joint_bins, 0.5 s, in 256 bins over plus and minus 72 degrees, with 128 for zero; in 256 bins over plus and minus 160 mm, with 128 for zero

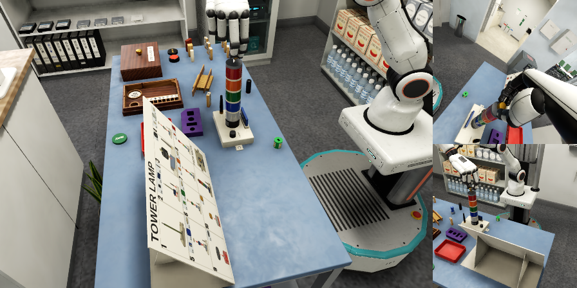R joints 24 32 49 -12 136 -148, 628 -104 312, 0 4 -100, 14 99 4, 16, tips 22 48 177, 33 85 178, 9 86 178, -14 60 80, -31 59 73. Torso joints 355. Base. Camera 862 634 710, -16 -68 -71, -97 24 -2

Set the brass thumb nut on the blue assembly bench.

127 126 129 129 128 130 3 128 128 128 128 128 128 128 128 128 128 128 128 128 128 128 128 128 128 128
